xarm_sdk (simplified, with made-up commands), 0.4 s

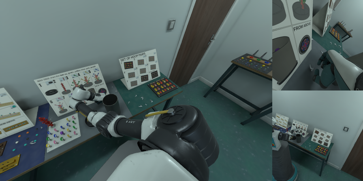R 550 -214 30, 0 0 -100, -26 -97 0, 6, tips 17 32 106, 18 62 108, 6 44 74, -10 40 66, -21 39 60. Base. Head -48 47. Camera 49 -62 664, 45 -51 -74, -75 -66 1
arm.set_servo_cartesian([550.4, -213.9, 30.5, 179.9, 0.0, -14.8])
arm.set_gripper_position(51)
arm.move_thumb(17.2, 31.9, 106.3)
arm.move_index(18.2, 61.9, 108.1)
arm.move_middle(6.5, 43.5, 74.2)
arm.move_ring(-9.5, 40.1, 65.7)
arm.move_little(-21.3, 39.1, 59.8)
base.move(0.0, 0.0, 0.0)
head.move(-48.4, 46.9)

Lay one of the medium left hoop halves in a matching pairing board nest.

arm.set_servo_cartesian([550.2, -213.4, 28.1, 179.9, 0.1, -14.5])
arm.move_thumb(17.3, 31.7, 106.3)
arm.move_index(18.1, 62.0, 108.1)
arm.move_middle(6.4, 43.5, 74.3)
arm.move_ring(-9.6, 40.2, 65.4)
arm.move_little(-20.6, 39.1, 59.3)
base.move(-0.1, 0.1, 0.0)
